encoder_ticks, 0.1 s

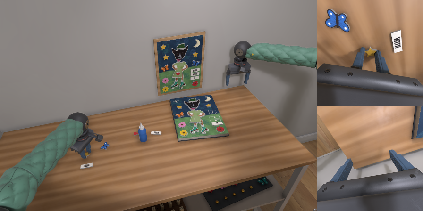R joints 96 39 -101 75 -84 84 -133, 949 -294 83, 0 0 -100, 20 98 0, 99. L joints 107 69 -121 95 88 -72 75, 777 599 14, 8 10 -99, -76 65 0, 28. Torso joints 555. Base. Camera 5 417 835, 76 -19 -63, -29 -96 -7
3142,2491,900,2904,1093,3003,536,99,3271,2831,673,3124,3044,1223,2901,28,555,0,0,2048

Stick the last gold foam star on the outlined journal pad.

3142,2491,900,2905,1093,3003,536,99,3276,2832,677,3126,3047,1214,2895,23,555,0,0,2048
